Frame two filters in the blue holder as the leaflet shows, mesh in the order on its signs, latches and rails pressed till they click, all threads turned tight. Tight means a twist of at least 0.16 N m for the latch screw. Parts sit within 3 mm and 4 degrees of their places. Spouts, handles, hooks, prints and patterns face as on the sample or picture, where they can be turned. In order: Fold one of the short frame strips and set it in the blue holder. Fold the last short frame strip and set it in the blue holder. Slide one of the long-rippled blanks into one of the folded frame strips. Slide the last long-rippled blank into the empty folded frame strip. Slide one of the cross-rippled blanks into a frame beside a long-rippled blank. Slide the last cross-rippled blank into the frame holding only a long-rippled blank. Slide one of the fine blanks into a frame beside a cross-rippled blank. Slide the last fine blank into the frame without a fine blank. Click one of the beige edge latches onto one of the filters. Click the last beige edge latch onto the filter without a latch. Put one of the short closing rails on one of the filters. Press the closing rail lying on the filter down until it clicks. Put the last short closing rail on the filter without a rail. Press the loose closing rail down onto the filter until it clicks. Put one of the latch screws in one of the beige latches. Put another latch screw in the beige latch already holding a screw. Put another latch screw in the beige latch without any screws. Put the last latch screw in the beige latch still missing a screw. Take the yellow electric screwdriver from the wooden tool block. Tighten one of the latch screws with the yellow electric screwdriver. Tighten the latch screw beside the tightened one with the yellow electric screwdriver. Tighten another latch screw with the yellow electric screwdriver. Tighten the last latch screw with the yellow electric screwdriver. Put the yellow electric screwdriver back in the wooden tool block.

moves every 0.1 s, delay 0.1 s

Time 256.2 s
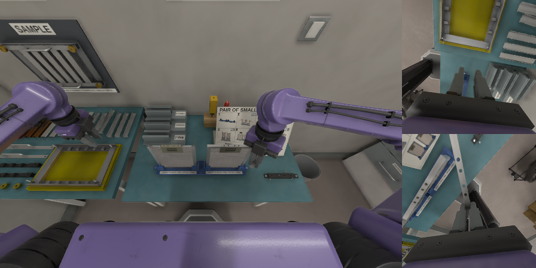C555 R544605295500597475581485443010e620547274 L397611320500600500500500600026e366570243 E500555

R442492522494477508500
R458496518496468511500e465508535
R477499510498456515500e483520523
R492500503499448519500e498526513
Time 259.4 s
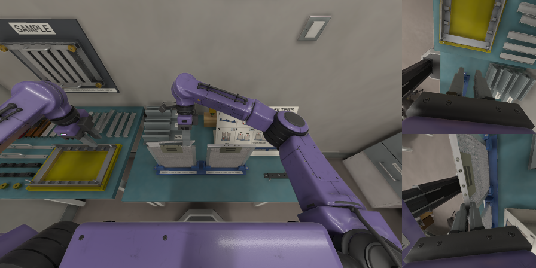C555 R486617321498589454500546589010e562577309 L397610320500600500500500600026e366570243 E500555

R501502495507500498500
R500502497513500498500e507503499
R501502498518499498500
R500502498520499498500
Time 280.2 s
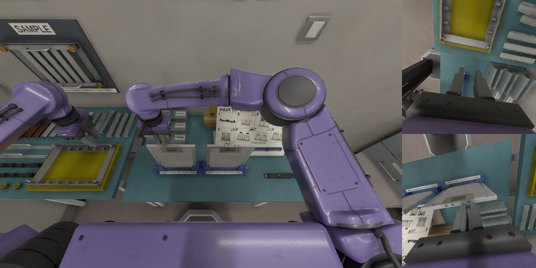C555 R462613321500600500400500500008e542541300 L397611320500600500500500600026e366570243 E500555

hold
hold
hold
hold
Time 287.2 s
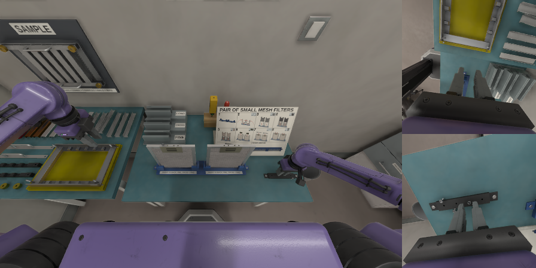C555 R605672309500600500400500500019e634573244 L397611320500600500500500600026e366570243 E500555

R500515500
R500516501e497487521
R499511501e497490516
R500506500e498494509
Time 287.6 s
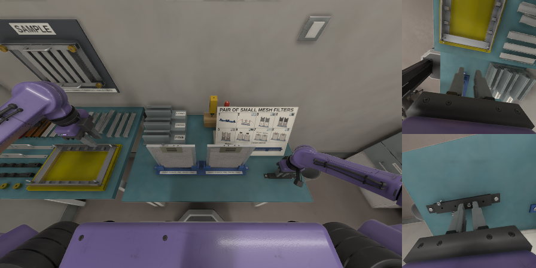C555 R605677309500600500400500500019e633571249 L397611320500600500500500600026e366570243 E500555

hold
R500500500
hold
hold
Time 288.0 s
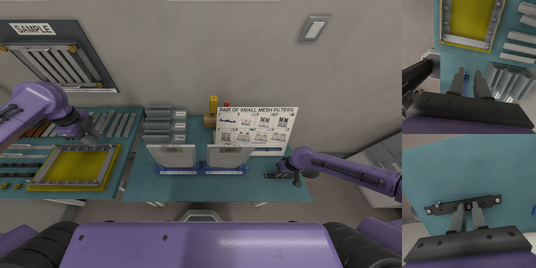C555 R605678309500600500400500500019e633569251 L397611320500600500500500600026e366570243 E500555

R500500500500500500481
hold
hold
hold
hold
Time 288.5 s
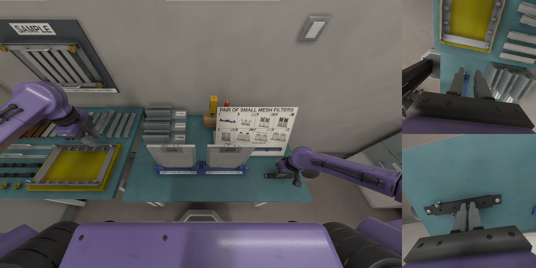C555 R605678309500600500400500500008e633569251 L397611320500600500500500600026e366570243 E500555

hold
R500490500
R500478500
R499459500
R499444500
R500433500
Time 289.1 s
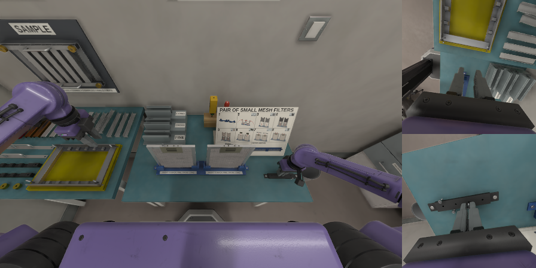C555 R605670309500600500400500501008e634578238 L397611320500600500500500600026e366570243 E500555

R501429499
R501428499
R500428499
R497428500
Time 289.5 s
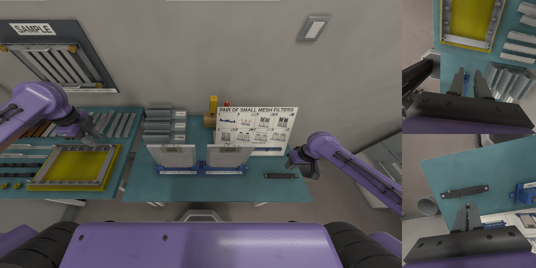C555 R605646309500600500400500501008e633584230 L397611320500600500500500600026e366570243 E500555

R492429500
R480433502
R467439503
R452451504
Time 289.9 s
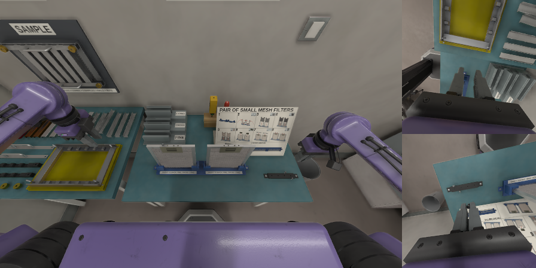C555 R601623309500600500400500501008e634578234 L397611320500600500500500600026e366570243 E500555

R442462505
R434475505
R430484506
R428492506
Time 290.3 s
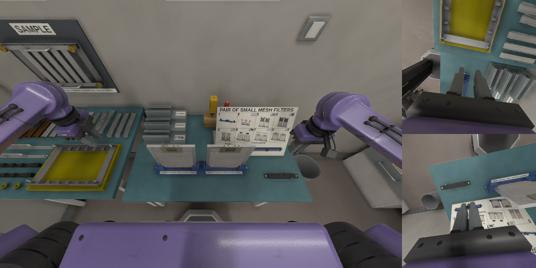C555 R585611311501600500400501500008e634568244 L397611320500600500500500600026e366570243 E500555

R427496506
R427498506
R426498506
R426499505e457463553
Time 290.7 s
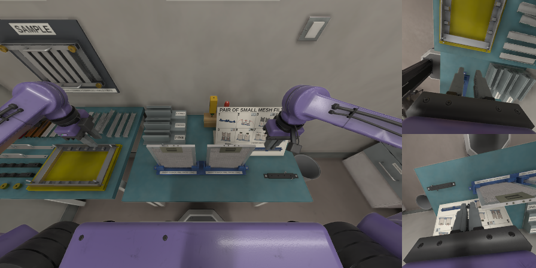C555 R562609313501600500400501500008e627551262 L397611320500600500500500600026e366570243 E500555

R426499506e452469551
R426499505e447474548
R426498506e443478545
R426499506e438482541
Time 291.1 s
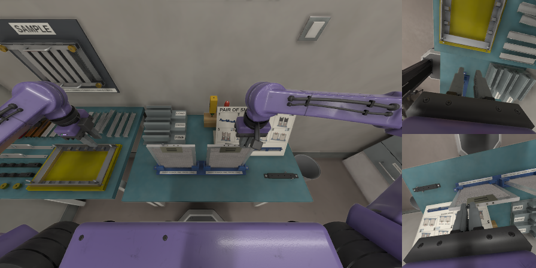C555 R535608315501600499400501500008e606537283 L397611320500600500500500600026e366570243 E500555

R426499506e437486536
R425499505e435490531
R426499505e434494526
R426500505e433498522
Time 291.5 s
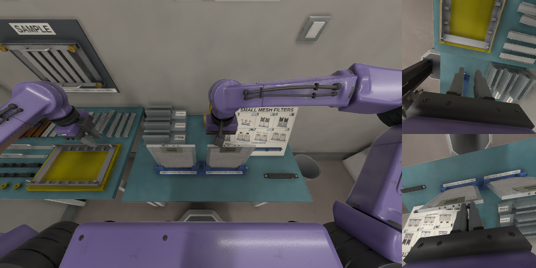C555 R514608317501600499400501501008e590534292 L397611320500600500500500600026e366570243 E500555

R426501506e432503518
R427505506e432507514
R431509505e436511510
R451509503e454510506
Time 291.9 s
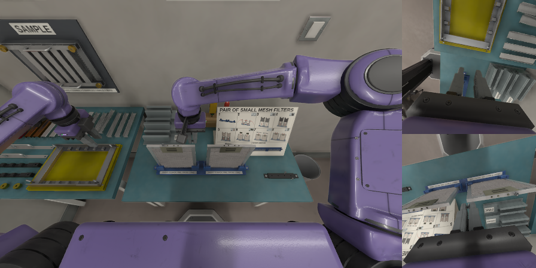C555 R486608320501600499400501501008e562534300 L397611320500600500500500600026e366570243 E500555

R473506501e476507503
R491506500
R499507500
R500508500
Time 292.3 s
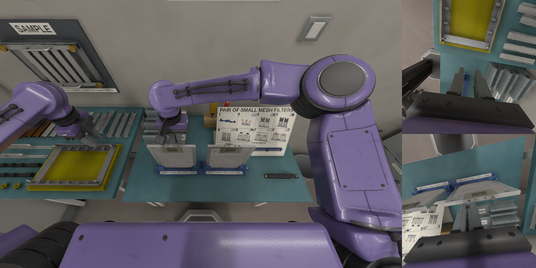C555 R477611320501600500400501500008e556536301 L397611320500600500500500600026e366570243 E500555

R500508500
R499506500
hold
hold
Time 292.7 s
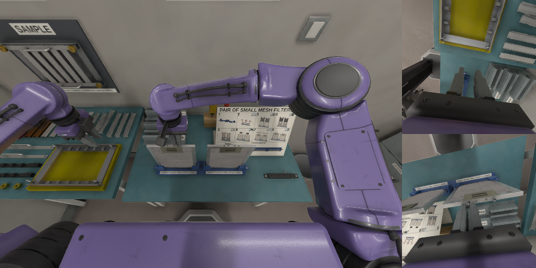C555 R477613320500600500400500500008e556537301 L397611320500600500500500600026e366570243 E500555

hold
hold
hold
R500502500
R500505500
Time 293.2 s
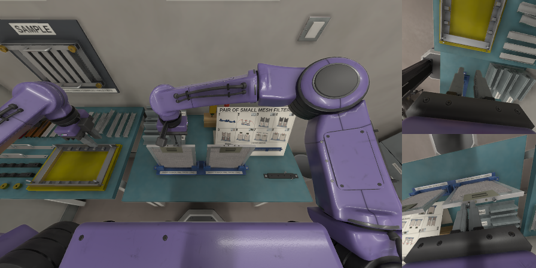C555 R477613320500600500400500500008e556537301 L397611320500600500500500600026e366570243 E500555

R500506500
R500507500
R500506500
R501506500
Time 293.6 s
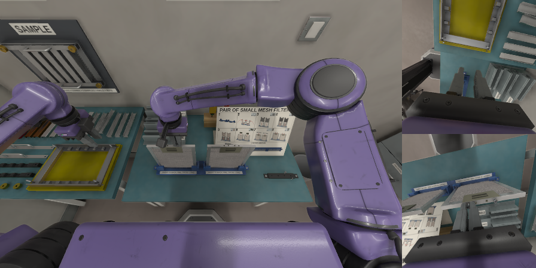C555 R477615320500600500400500500008e555538301 L397611320500600500500500600026e366570243 E500555

R501504500
hold
hold
hold
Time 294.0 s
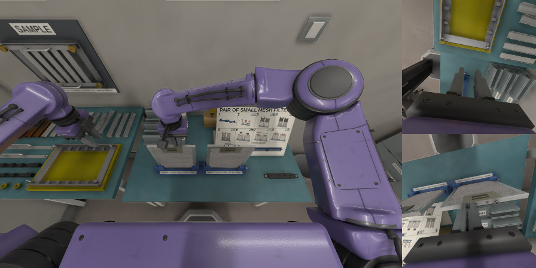C555 R477617321500600500400500500008e555538302 L397611320500600500500500600026e366570243 E500555

R500500500500500500510
R500500500500500500507
hold
hold
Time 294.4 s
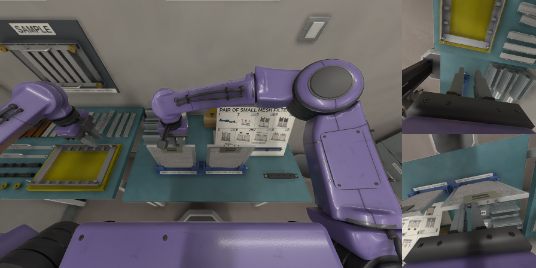C555 R477617321501600500400501500015e555538302 L397611320500600500500500600026e366570243 E500555

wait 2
R500491500
R503482499e507494497
R521478499500498500500e525491496
R543481497500495500500e545491495
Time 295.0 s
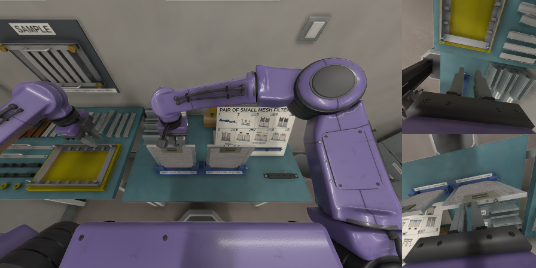C555 R478613320501600500400501500015e558537301 L397611320500600500500500600026e366570243 E500555

R560488497500492500500e560493493
R568493496500492500500e565496490
R570498496500491500500e567502487
R570500495500492500504e566505482
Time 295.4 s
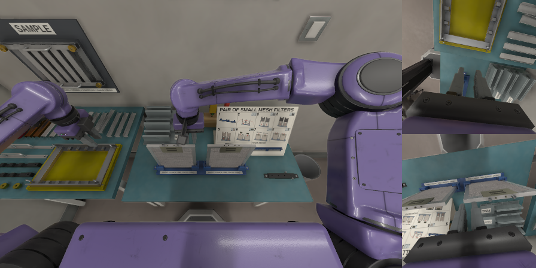C555 R493609320500600500400500493015e572535299 L397610320500600500500500600026e366570243 E500555

R569501495499491499500e565509478
R570501495499492499500e563511473
R571502496499491499500e561515469
R571502496500491499500e560518464
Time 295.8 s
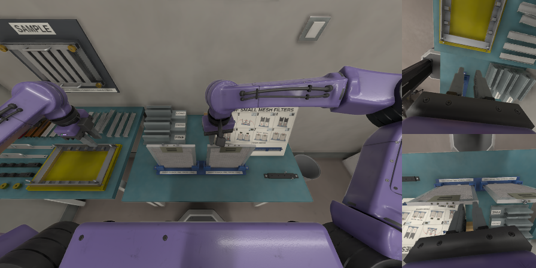C555 R517609318500600500401500484019e595537292 L397611320500600500500500600026e366570243 E500555

R570502495500491499500e557522460
R570502495500492499500e553525456
R570502496499492499500e548527453
R570502496499492499500e544531450
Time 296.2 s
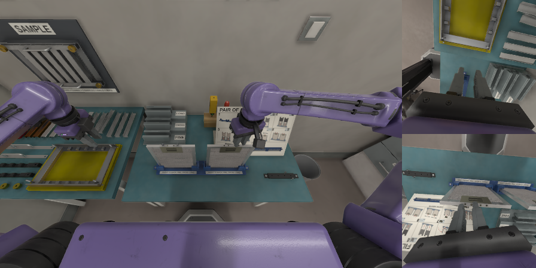C555 R543609317499600501404500473019e619547275 L397611320500600500500500600026e366570243 E500555

R570501496500491499500
R570502495500491499500
R570502495500491499500
R570502495499492499500
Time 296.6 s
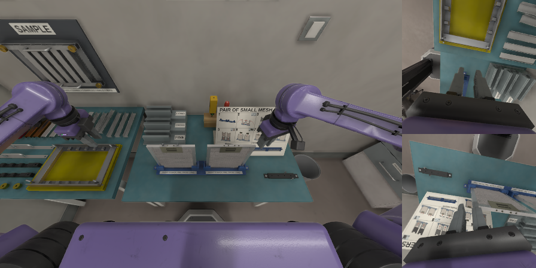C555 R563610316499600501406499465019e628555262 L397611320500600500500500600026e366570243 E500555

R570503496499492499500
R570506496499492499500
R569511496500491499500
R567518496500491499500
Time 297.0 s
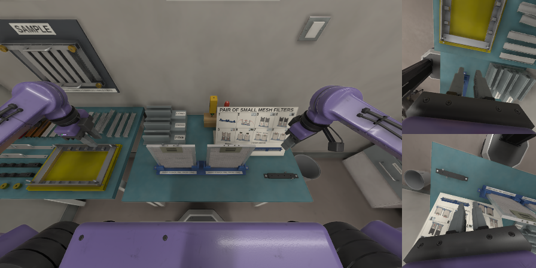C555 R586611314499600500410499456019e634567246 L397611320500600500500500600026e366570243 E500555

R562528496500491499500
R555539497499492499500
R543551497499492499500
R530560498500492499500
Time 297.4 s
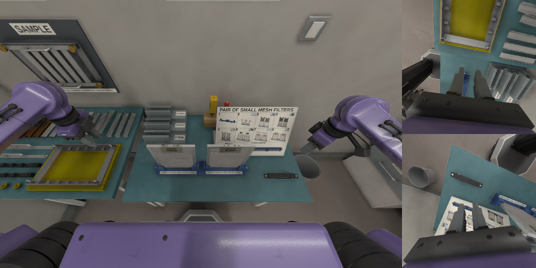C555 R607619313499600500415499447019e634577235 L397611320500600500500500600026e366570243 E500555

R517566499500491499500
R509569499501491499500
R504570500501491499500
R501570500501491499500
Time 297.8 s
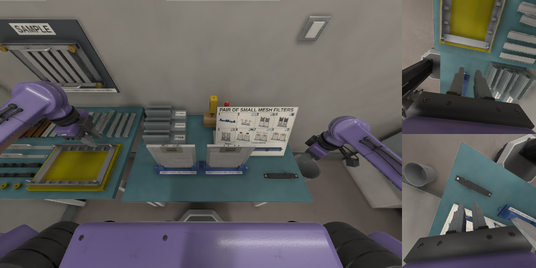C555 R615642313499600500421499438019e633581231 L397611320500600500500500600026e366570243 E500555

R500570500500491500500
R501567499500492500500
R501555499
R501539499501497499500
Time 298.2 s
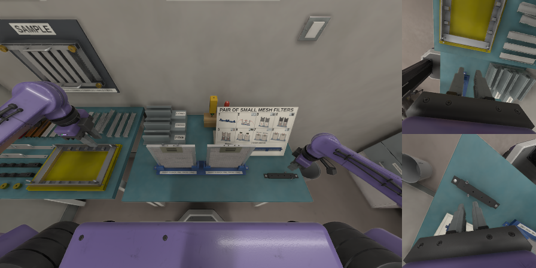C555 R615665313499600499428499431019e634575240 L397611320500600500500500600026e366570243 E500555

R501521500
R501509500
hold
hold
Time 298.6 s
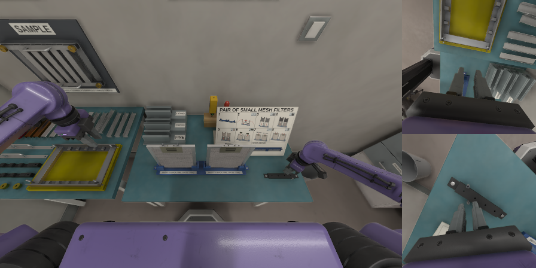C555 R615672312500600500429500430019e634573244 L397611320500600500500500600026e366570243 E500555

hold
hold
R500500500
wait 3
R500505501
R500510501
R500514501
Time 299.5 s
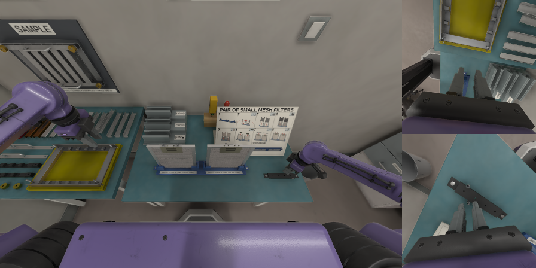C555 R615673313500600500429500430019e634573244 L397611320500600500500500600026e366570243 E500555

R501515500
R500511500
R500506500
hold
